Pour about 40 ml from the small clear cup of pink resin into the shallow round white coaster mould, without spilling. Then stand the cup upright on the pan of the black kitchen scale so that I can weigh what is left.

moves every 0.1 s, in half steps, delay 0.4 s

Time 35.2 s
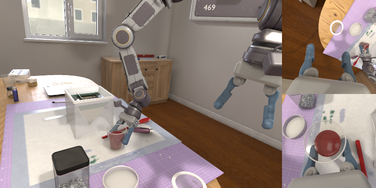C518 R483590389456571444422500562059e481499429 L549530325485599499425489565072e607459311

hold
hold
hold
hold
hold
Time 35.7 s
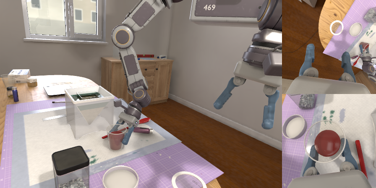C518 R483590389456570444422500562057e481499429 L549530325485599499425489565072e607459311

hold
hold
R500500500500500500503
hold
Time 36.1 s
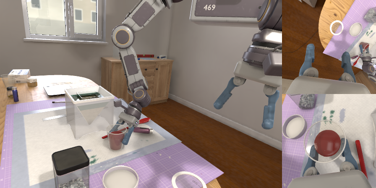C518 R483590389456571444421500562058e481499429 L549530325485599499425489565072e607459311

hold
R499500499
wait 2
R499500499
hold
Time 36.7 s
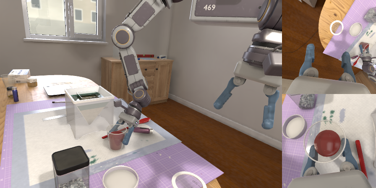C518 R483590389456571444421500562061e481499429 L549530325485599499425489565072e607459311

hold
R500500500500498500494
R500500500500496500495
hold
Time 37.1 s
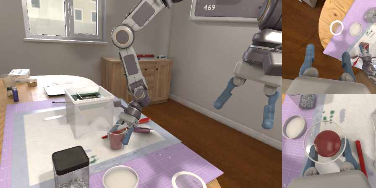C518 R483590389456571444421500562061e481498429 L549530325485599499425489565072e607459311

hold
R500500500500498500495
hold
hold
